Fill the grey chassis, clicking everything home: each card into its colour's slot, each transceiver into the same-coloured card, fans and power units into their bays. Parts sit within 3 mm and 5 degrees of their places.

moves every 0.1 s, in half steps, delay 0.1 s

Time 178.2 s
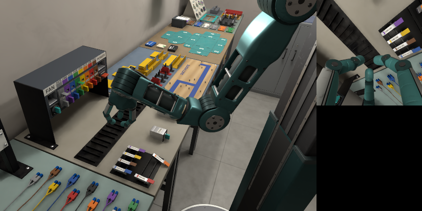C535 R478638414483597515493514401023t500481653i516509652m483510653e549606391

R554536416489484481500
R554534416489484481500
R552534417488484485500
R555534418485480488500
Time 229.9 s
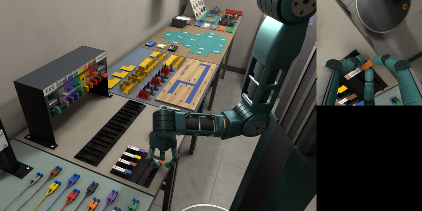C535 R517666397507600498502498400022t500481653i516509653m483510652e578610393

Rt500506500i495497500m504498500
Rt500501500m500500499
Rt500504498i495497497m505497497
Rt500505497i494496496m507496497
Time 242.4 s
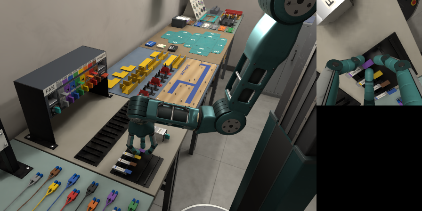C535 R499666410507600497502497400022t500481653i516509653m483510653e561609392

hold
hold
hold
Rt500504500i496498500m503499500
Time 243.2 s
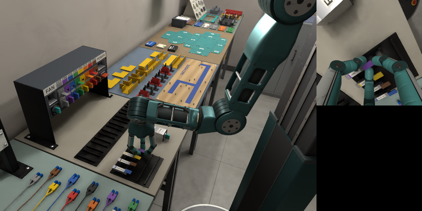C535 R499666410507600497502497400015t500485653i513507653m485509653e561609392

Rt500506497i494496496m507496496
R500496500
R500472500i496498498m505497497
R496446501t500505498
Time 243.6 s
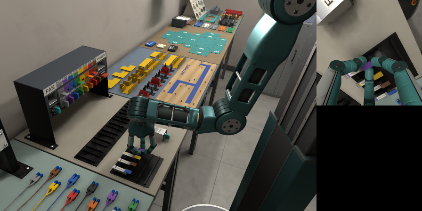C535 R499666410507600497502497400012t500485653i511506652m486508652e561609392

R478426510501498502500
R458420518
R435428526501496502500
R421438534501496504500
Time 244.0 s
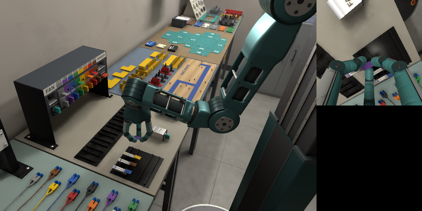C535 R493650412505600497503497400012t500485653i511506652m487508652e556608393

R416444538501496504500
R416444538501496504500
R417442535502494506500t500506497i497498499m504496498
R417442535502494506500m504496498
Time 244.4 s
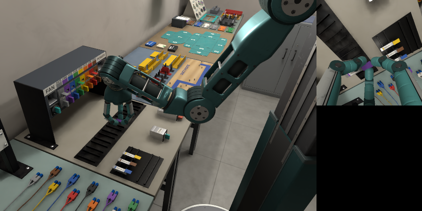C535 R475638420503600498506498400012t500485653i511506652m487508652e539602396

R415444536502496506500m504496498
R416446538501496504500t500505498m505496498
R415452536501496504500m505495497
R417462535501496504500m505495497
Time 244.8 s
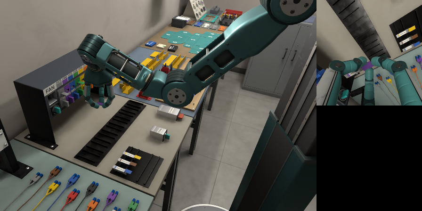C535 R457627428500600499510499400013t500485653i511507652m486508652e523592400

R428478531501498504500m504495497
R444490523m504495498
R468496512m504495498
Ri497498499m504495498
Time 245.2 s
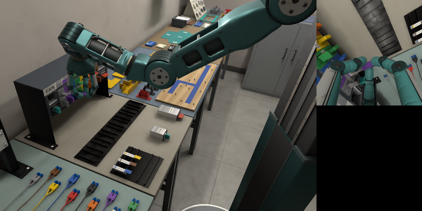C535 R444623434499600500511500401013t500485653i511506652m486508652e510580404

Rm504495497
Rm504495497
Rm504495497
Ri498498498m504495497
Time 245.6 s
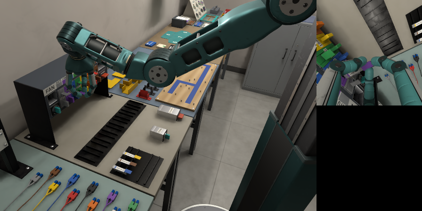C535 R443622434498600500511500401013t500485653i511507653m487508652e509579405

R496502501501500497500i498498498m504495497
R492504503501502491500i498498499m504495498
R491504503500502489500i498498499m504495498
R491502503i498498499m504495498
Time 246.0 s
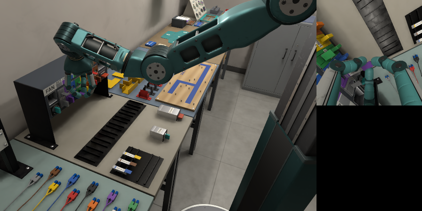C535 R442623435502600500510500401013t500485653i512507652m486508652e508577405

R492500503i498498499m504495497
R492496503i498498499m504495497
Rt500506497i498498499m504495497
Ri498498499m504495498
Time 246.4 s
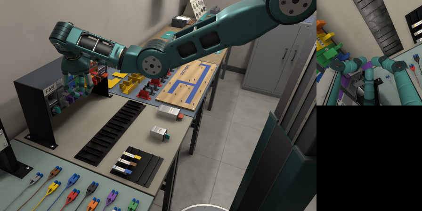C535 R441623435504600500510500401013t500485653i512507652m487508652e505573405

Ri498498499m504495498
Ri498498499m504495498
Ri498498499m505494497
Ri498498499m505494497
Ri498498499m505495497
Ri498498499m504495497
Ri498498499m504495497
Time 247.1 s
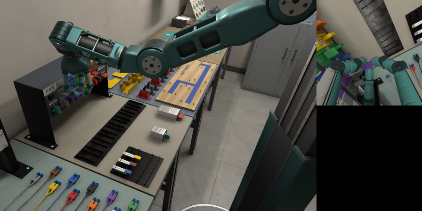C535 R441623435504600500510500401013t500486652i512507652m486508652e505572405

Ri498498499m504495497
Ri498498499m504495497
Ri498498499m504495498
R500498500i498498499m504495498
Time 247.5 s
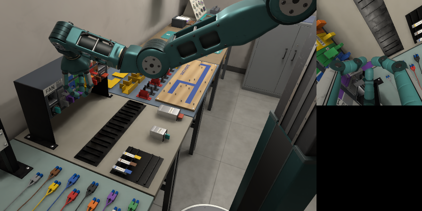C535 R441623435504600500510500401013t500486652i512507652m486508652e505572405

R501496502500498500500i498498499m504495498
R497496503i498498499m505494497
R493498505i498498499m505494497
R489498504503500501500i498498499m505495497
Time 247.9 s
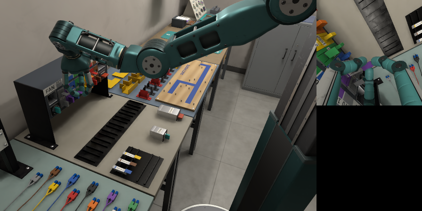C535 R441623436504600500511500401013t500486652i512507652m486508652e505572406

R485500506i498498499m504495497
R483502506i498498499m504495497
Ri498498499m504495497
R496500501i498498499m504495498
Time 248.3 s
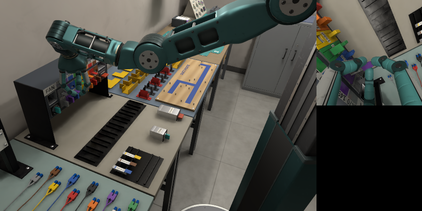C535 R438623437504600501511501401013t500486652i512507652m486508652e502568406

Ri498498499m504495498
Ri498498499m504495498
Rt500504498i499498499m504496498
Rt500501499i499499499m501499499
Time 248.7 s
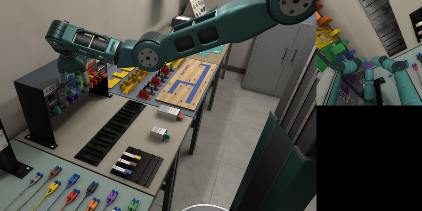C535 R437623437504600501511501401013t500486652i512507652m486508652e502568406

Rt500499500i501500500m499500500
Rt500499500m499501500
Rt500499500i502501500m498501500
Rt500498500i502501500m497501500
Rt500498500i502501500m497502500
hold
